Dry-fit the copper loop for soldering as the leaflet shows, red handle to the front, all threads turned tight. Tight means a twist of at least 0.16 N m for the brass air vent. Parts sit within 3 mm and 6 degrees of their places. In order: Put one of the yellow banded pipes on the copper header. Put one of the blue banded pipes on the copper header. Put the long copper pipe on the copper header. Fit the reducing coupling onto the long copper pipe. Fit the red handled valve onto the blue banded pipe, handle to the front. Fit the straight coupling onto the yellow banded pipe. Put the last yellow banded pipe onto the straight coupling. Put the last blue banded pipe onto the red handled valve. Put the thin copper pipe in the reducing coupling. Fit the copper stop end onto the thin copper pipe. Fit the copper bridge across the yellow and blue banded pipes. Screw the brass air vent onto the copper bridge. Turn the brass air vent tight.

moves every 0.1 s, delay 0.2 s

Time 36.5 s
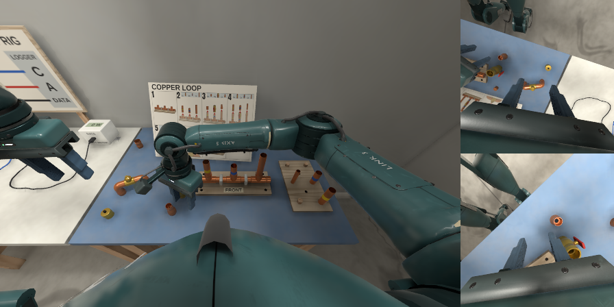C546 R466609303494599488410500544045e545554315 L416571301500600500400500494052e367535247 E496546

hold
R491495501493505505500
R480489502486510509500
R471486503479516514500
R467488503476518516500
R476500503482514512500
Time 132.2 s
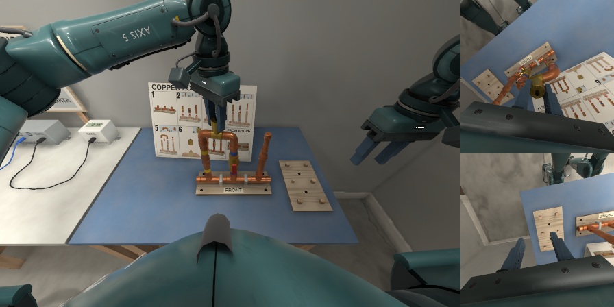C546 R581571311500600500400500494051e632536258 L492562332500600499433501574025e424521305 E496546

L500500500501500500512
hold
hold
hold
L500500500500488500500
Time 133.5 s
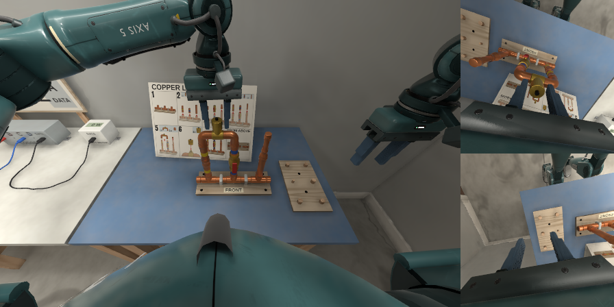C546 R581571311500600500400500494051e632536258 L492561332500600500407500464037e423517304 E496546

L500500500500444500500e500489496
L500500500500444500500
L501500500500445500500
L501500500500445500500
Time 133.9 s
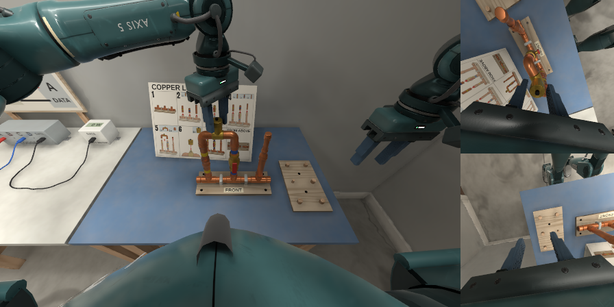C546 R581571311500600500400500494051e632536258 L492562332500600499452499412037e424513303 E496546

L500500500501445500500
L500500500501444500500
L500500500500444500500e500488495
L500500500500444500500
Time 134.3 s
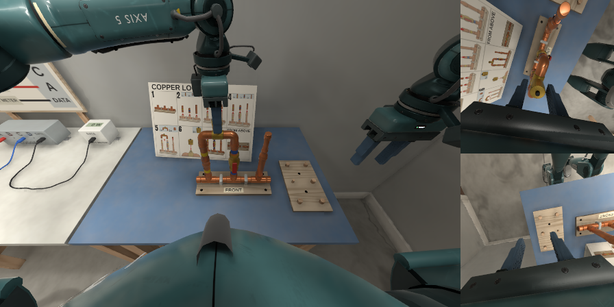C546 R581571311500600500400500494051e632536258 L492562332500600500529500404037e424509301 E496546

L500500500500445500500
L500500499500445500500
L500500500500445500500
L500500500500444500500e503486493
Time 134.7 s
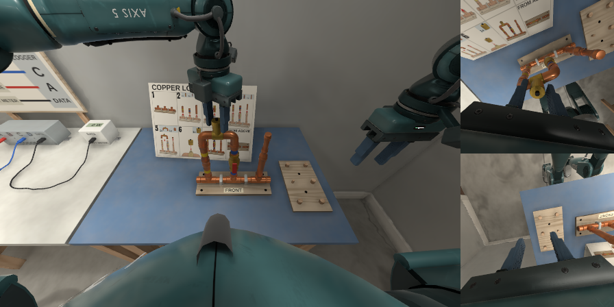C546 R581571311500600500400500494051e632536258 L492562332500600499593500463037e425505299 E496546

L500500500500444500500
L500500500500444500500
L500500500500445500500
L500500500500444500500
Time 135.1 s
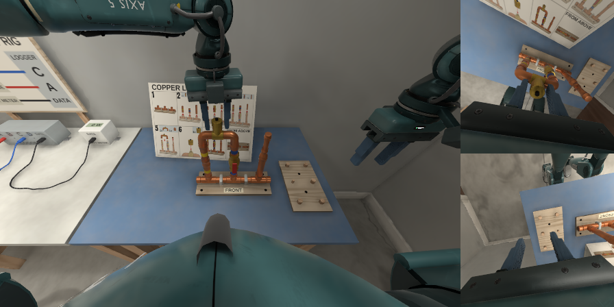C546 R581571311500600500400500494051e632536258 L492562332500600499595500532037e426500297 E496546

L500500499500445500500
L500500499500457500500
L500500500500478500500
hold
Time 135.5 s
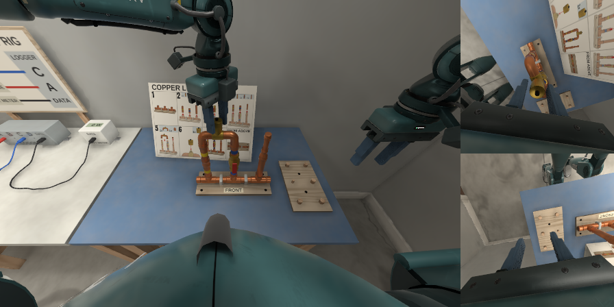C546 R581571311500600500400500494051e632536258 L492562332500600500544500590037e428495294 E496546

hold
L500500500500500500462
hold
hold
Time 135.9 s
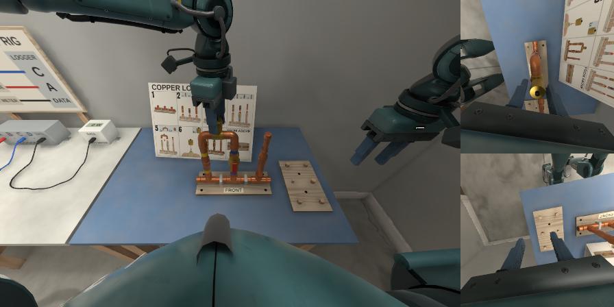C546 R581571311500600500400500494051e632536258 L492562332500600500533500594037e428494294 E496546

hold
hold
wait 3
L500500500500521500500
L500500500500541500500
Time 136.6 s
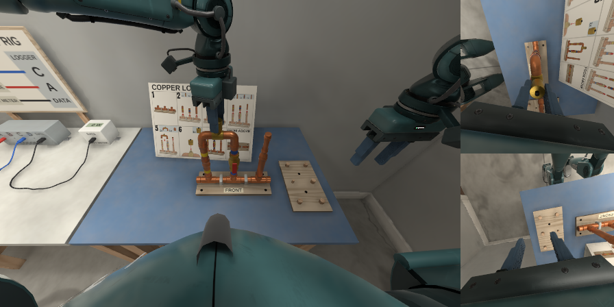C546 R581571311500600500400500494051e632536258 L492562332500600500533500594025e428494294 E496546

L500500500500551500500e496510506
L500500500500551500500
L500500500500550500500
L500500500500550500500
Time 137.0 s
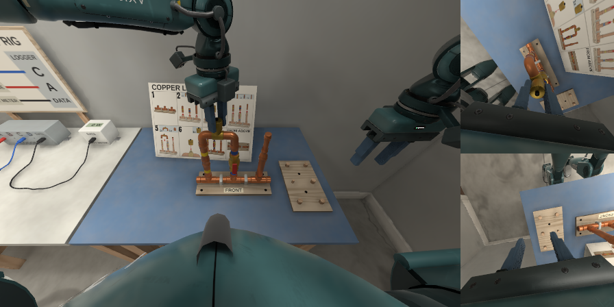C546 R581571311500600500400500494051e632536258 L492562332500600499578500562025e426498296 E496546

L500500500500550500500
L500500500500551500500
L500500500500551500500
L500500500500551500500e498509504
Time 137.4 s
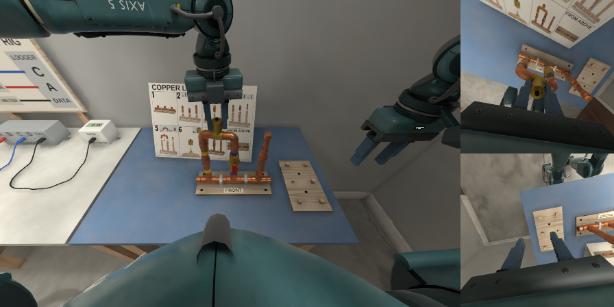C546 R581571311500600500400500494051e632536258 L492562332500600499600500495025e425504299 E496546

L500500500500551500500
L500500500500551500500
L500500500500551500500
L500500500500551500500
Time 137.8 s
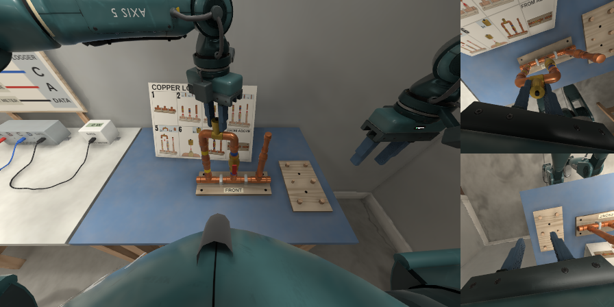C546 R581571311500600500400500494051e632536258 L492562332500600500571500429025e424508301 E496546

L500500500500550500500
L500500500500549500500e499506502
L500500500500540500500
L500500500500529500500
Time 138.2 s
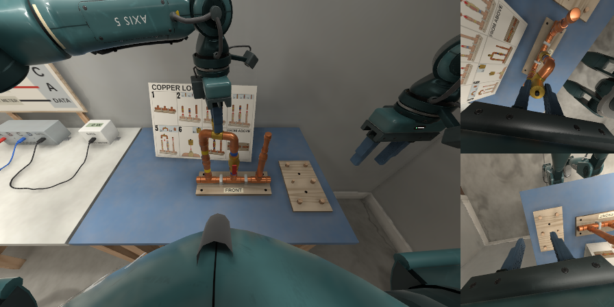C546 R581571311500600500400500494051e632536258 L492562332500600500506500400025e423512302 E496546

L500500500500522500500
L500500500500521500500
L500500500500521500500
L500500500500521500500
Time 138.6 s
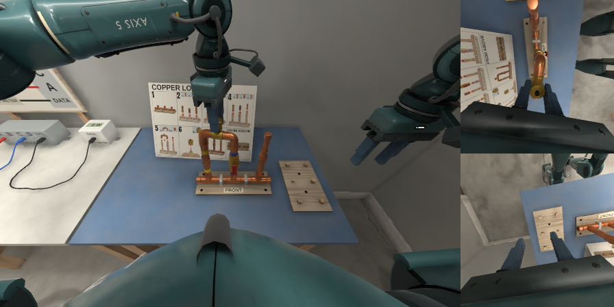C546 R581571311500600500400500494051e632536258 L492562332500600500465500407025e423514303 E496546

L500500500500521500500
L500500500500521500500
L500500500500521500500
L500500500500522500500
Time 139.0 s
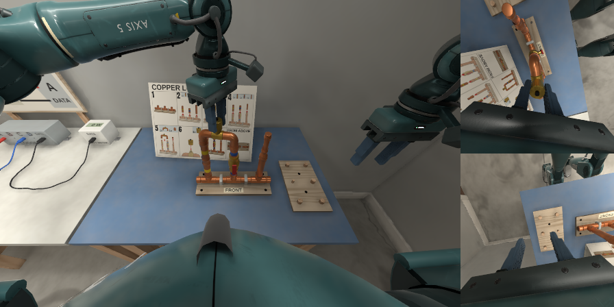C546 R581571311500600500400500494051e632536258 L492562332500600499438500422025e423515303 E496546

L500500500500522500500
L500500500500521501500
L500500500500521501500
L500500500500521500500
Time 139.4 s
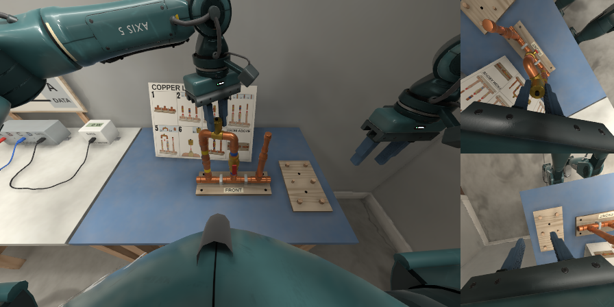C546 R581571311500600500400500494051e632536258 L492562332500600499417500445025e423517304 E496546

L500500500500521500500e498500499
L500500500500521500500
L500500500500521500500
L500500500500521500500
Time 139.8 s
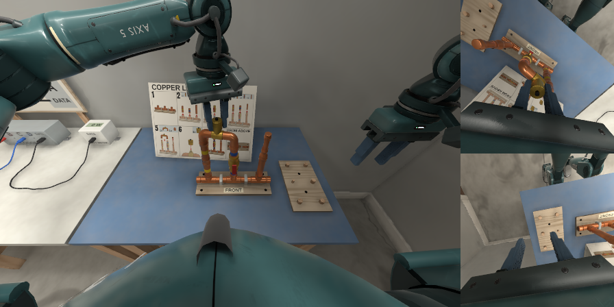C546 R581571311500600500400500494051e632536258 L492562332500600499403500476025e423517304 E496546

L500500500500521500500
L500500500500522500500
L500500500501522500500
L500500500501521501500
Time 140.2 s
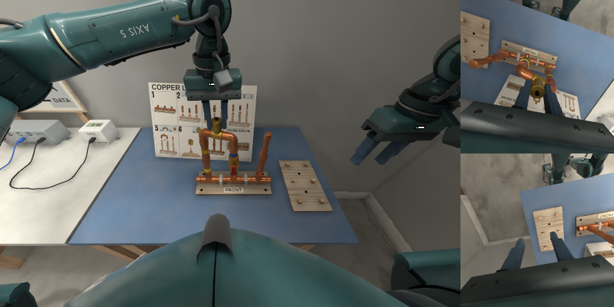C546 R581571311500600500400500494051e632536258 L492562332500600499400500502025e423519305 E496546

L500500500501516501500
L500500500500497500500
hold
hold
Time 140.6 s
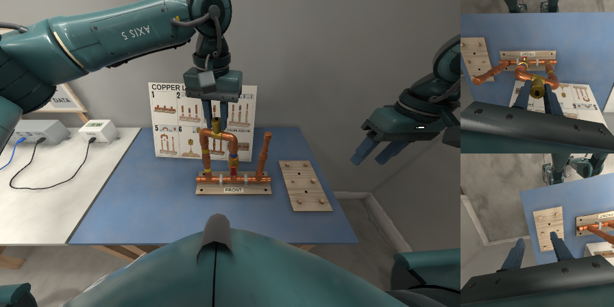C546 R581571311500600500400500494051e632536258 L492562332500600499403500526025e423520305 E496546

hold
hold
L500500500500493500500
L500500500501486500500
L500500500501483500500
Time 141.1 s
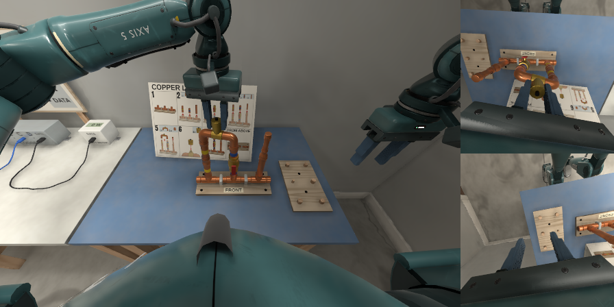C546 R581571311500600500400500494051e632536258 L492562332500600499402501518025e423520305 E496546

L500500500500484500500
L500500500500489500500
hold
hold
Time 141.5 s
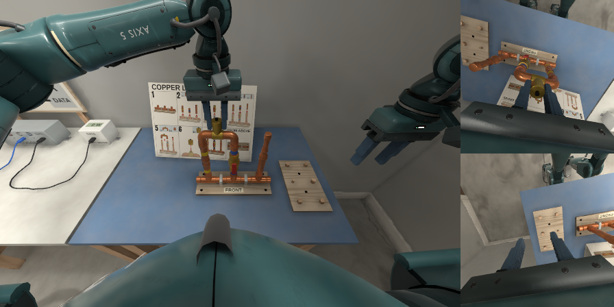C546 R581571311500600500400500494051e632536258 L492562332500600500400500494025e423519305 E496546

hold
L499499500500500500517
hold
hold
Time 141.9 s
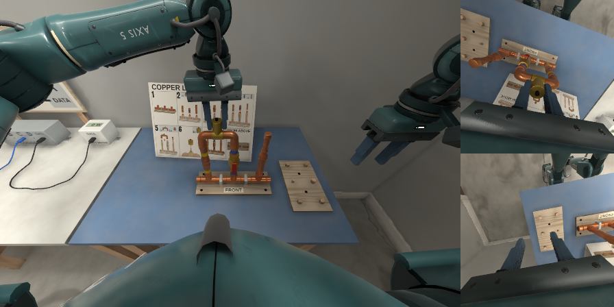C546 R581571311500600500400500494051e632536258 L492562332500600500400500493027e423519304 E496546

hold
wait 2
L500496500
L501488500
L498477499500500500517
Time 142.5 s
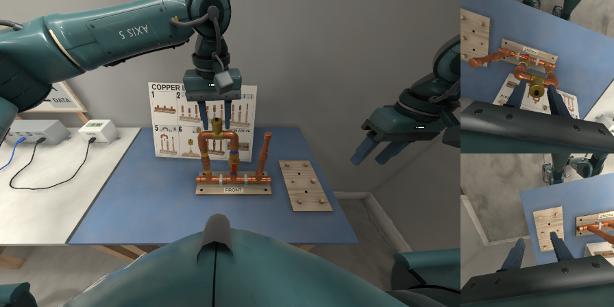C546 R581571311500600500400500494051e632536258 L492562332500600500400500493042e423518304 E496546

L494467496e498476491
L483467490e488472486
L470477483e472482483
L459488477
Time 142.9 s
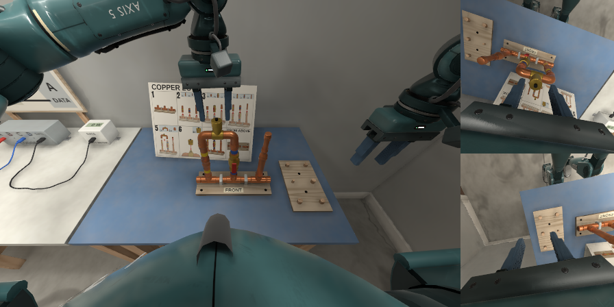C546 R581571311500600500400500494051e632536258 L490551331500600500400500493058e421510301 E496546

L455496476e456497477
L454500475e456495472
L455501475e458499471
L455501475e460506471
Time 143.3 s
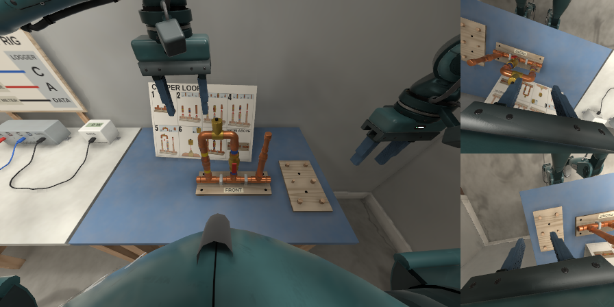C546 R581571311500600500400500494051e632536258 L474547322501600501400501493059e403508291 E496546

L454502475499500501500e462511470
L457505476e465512469
L460508477
L468512482
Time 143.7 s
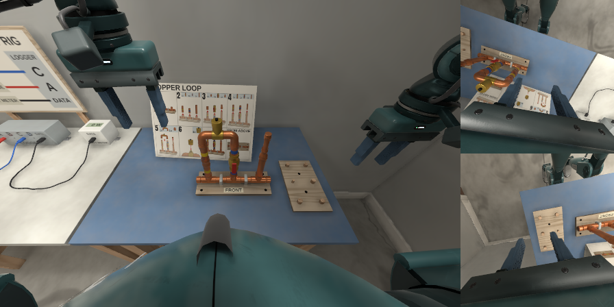C546 R581571311500600500400500494051e632536258 L453547310500600500400500493059e387512279 E496546

L479515489
L490513495
L497507499
hold
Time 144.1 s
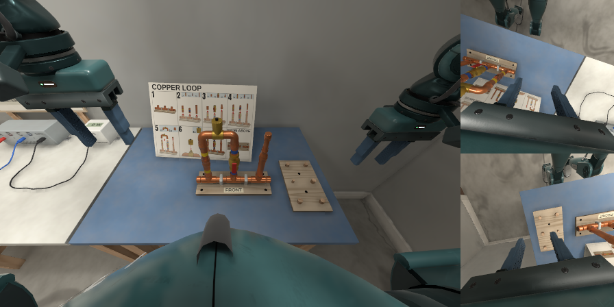C546 R581571311500600500400500494051e632536258 L443552305500600500400500493059e379517271 E496546

hold
hold
hold
hold
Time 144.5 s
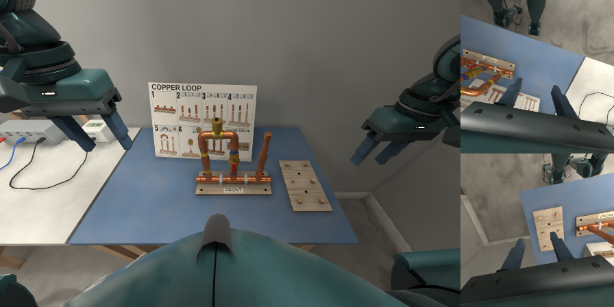C546 R581571311500600500400500494051e632536258 L443553305500600500400500493059e379517271 E496546

hold
hold
hold
hold
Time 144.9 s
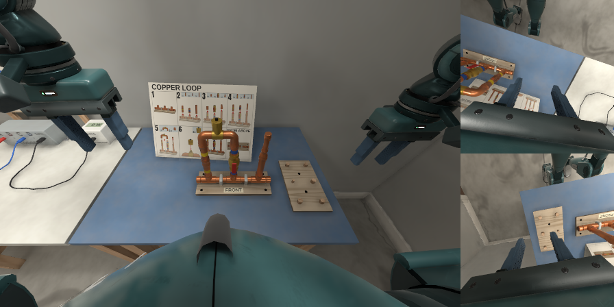C546 R581571311500600500400500494051e632536258 L443553305500600500400500493059e379517271 E496546

hold
hold
hold
hold
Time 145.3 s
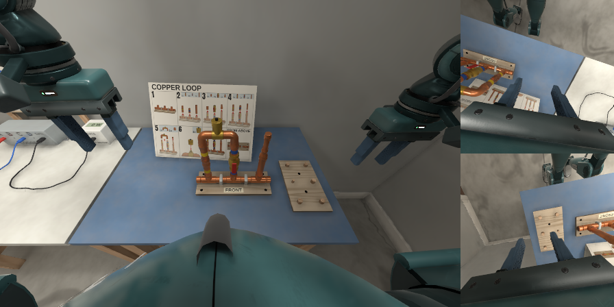C546 R581571311500600500400500494051e632536258 L443553305500600500400500493059e379517271 E496546

done
